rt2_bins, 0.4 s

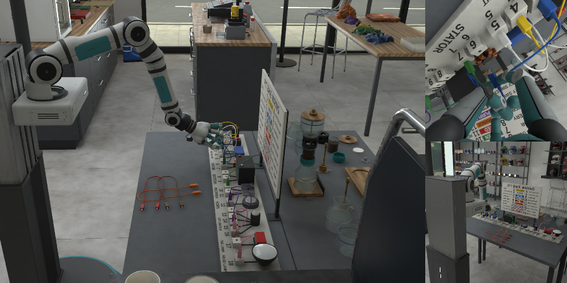R 729 198 114, 84 0 -55, 55 -2 84, 38, tips 0 28 99, 12 -2 142, 16 21 108, -16 21 108, -12 -2 142. Base. Camera 561 -1636 1022, 6 90 -44, 100 -6 2

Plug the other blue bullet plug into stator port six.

0 130 128 113 128 128 128 193 128 128 128 128 128 128 128 128 128 128 128 128 128 128 128 128 128 128
